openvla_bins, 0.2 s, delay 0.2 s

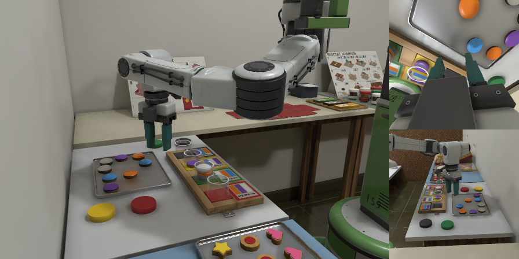R -102 42 862, 2 96 30, -89 -12 44, 44. Base. Camera 372, -1 -96 -30

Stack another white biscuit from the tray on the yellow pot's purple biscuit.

92 132 137 128 126 127 119 128 128 128
